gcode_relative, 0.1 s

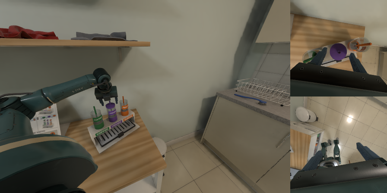R 404 -255 497, 0 0 -100, 0 -100 0, 110. L 414 529 247, 27 32 -91, 77 -63 1, 72. Base. Head 34 27. Camera 105 51 553, 74 50 -45, 56 -83 0

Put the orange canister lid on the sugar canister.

T2 G91 G1 X-11.1 Y-10.3 Z1.0 A0.4 B0.3 C0.5 S72.1
